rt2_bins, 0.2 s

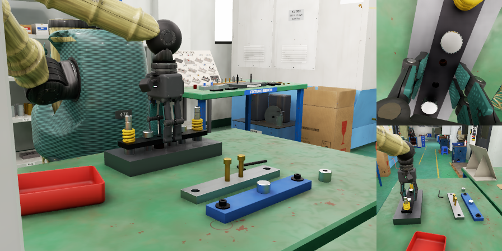R 582 -73 921, 0 0 -100, -100 -7 0, 46. Base. Camera 1378 -571 1125, -80 57 -19, 58 81 0

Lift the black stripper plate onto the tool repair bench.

0 129 128 134 128 128 128 173 128 128 128
